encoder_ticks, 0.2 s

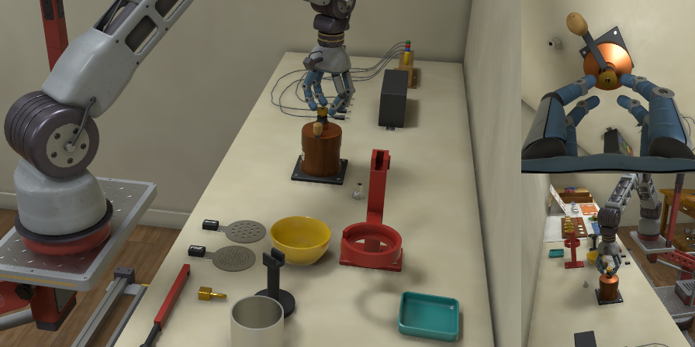R joints -52 45 74 0 61 -100, 684 533 988, 0 0 -100, -88 47 0, 33, tips 18 -24 146, 18 25 146, -18 22 146, -18 -22 146. Torso joints 435. Camera 855 -997 1619, -19 86 -47, 98 21 0
1455,2558,2893,2049,2744,909,33,18,-24,146,18,25,146,-18,22,146,-18,-22,146,435

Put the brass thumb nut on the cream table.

1463,2557,2895,2049,2743,1213,32,18,-24,146,18,24,146,-18,23,146,-18,-22,146,435
